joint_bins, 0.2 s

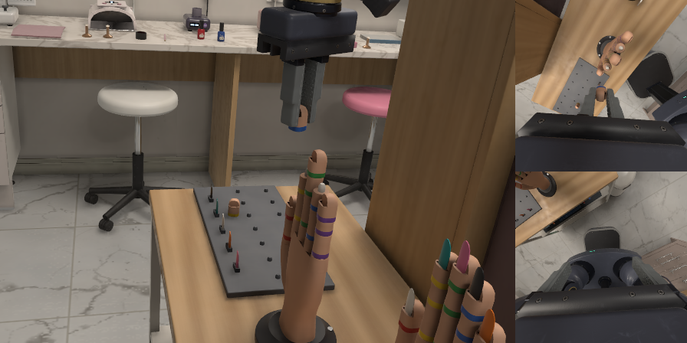R joints -39 15 22 77 -16 106 59, 287 -2 443, 0 0 -100, 0 -100 0, 110. L joints 1 23 -3 74 -19 81 -40, 504 320 280, 0 0 -100, -62 -79 0, 18. Torso joints 507. Camera 552 -333 493, -12 90 -41, 98 18 9

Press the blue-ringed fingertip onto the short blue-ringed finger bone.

128 128 128 128 128 128 128 255 119 142 140 110 123 140 95 1 128
